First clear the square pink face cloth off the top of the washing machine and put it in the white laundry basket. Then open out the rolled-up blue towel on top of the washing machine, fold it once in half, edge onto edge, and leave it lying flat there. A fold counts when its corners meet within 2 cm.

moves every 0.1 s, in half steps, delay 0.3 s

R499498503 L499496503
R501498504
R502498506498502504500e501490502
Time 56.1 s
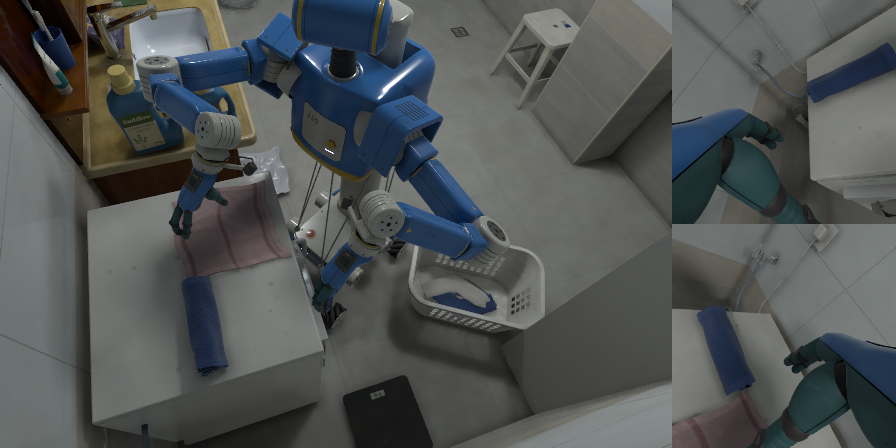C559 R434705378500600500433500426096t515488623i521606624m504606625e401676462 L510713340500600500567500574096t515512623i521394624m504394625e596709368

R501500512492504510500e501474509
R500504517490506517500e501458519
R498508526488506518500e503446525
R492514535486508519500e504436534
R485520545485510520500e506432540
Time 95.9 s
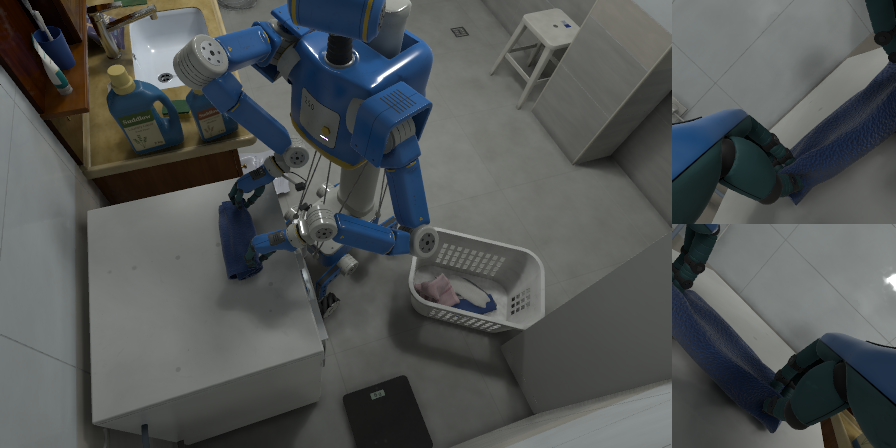C559 R444751418461590482418457461006t518534624i523555625m505555626e429660457 L458752375459590488586543527005t514466625i521445626m503446626e570758396

Rt500499500 Li500497500m500499500
Ri500499500 L501498502t500499500
Rm500499500
R501492502i500499500 L501492502499500498500
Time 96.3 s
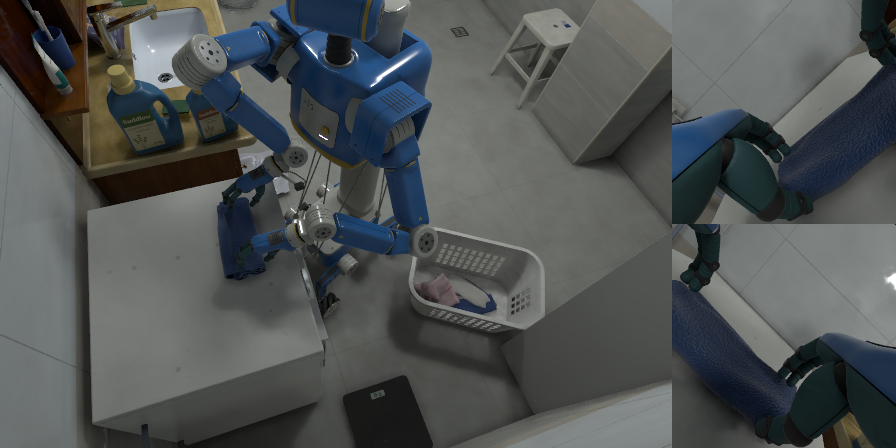C559 R444751418462591482418458461053t515513624i521581625m504580625e429660457 L458752375459591488586542527052t515487625i521421625m504420625e570758396

R502470503503500493500 L501468502501500494500
R502444503506500488500 L501444504504500488500
R497434502506500484500 L495436503505500482500
R487438499507500483500 L487438499505500479500
R474450494510500479500 L474448494507500478500
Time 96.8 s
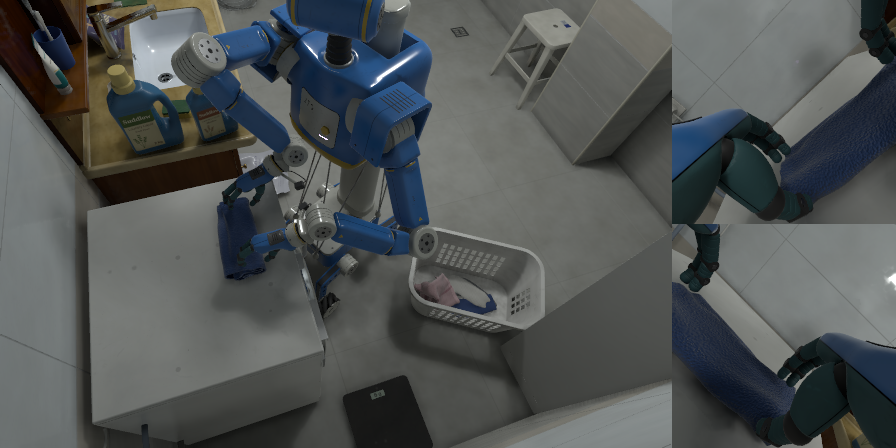C559 R444749418463591483418459461052t515513624i521580625m504580625e428658459 L458749374461591488587541527052t515487624i521420625m504420625e569756394

R460458489512500475500 L460456491507500475500
R449466486513500474500 L448466488508500473500
R446472486512500475500 L445472487508500473500
R463484492506500484500 L465480492506500484500
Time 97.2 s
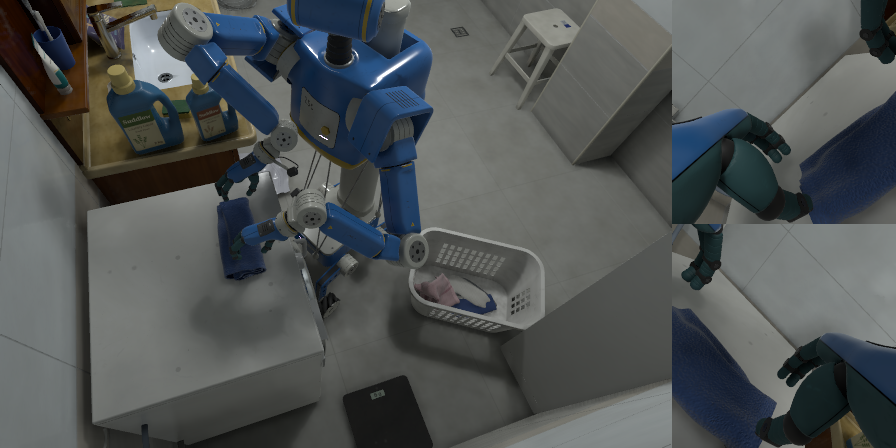C559 R442737418475596488413473459052t515513624i521580625m504580625e420649471 L456738374474596492592527529052t515487624i521420625m504420625e557746380

L489490498503500493500
L503496501
R506494501
hold
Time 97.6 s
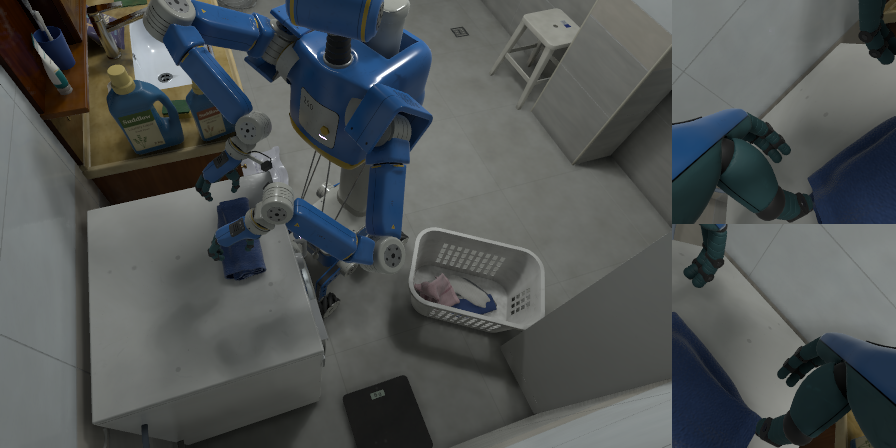C559 R433732415492600496410491457052t515513624i521580625m504580625e410648484 L447732371491600497595509530052t515487624i521420625m504420625e540736372

R493512493503498493500t500503500i500498500 L493510500501500494500t500497500i500502500m500501500
R484536477510494483500t501508500i500495500m500498500 L480532499505500482500t500492500i500505500m500502500
R476552465513490476500t500504500i500498500m500499500 L472550498509500474500t500497500i500502500m500501500
R474556462512490475500t501512498i500492499m500495499 L471554496508500473500t500488498i500508499m500505499
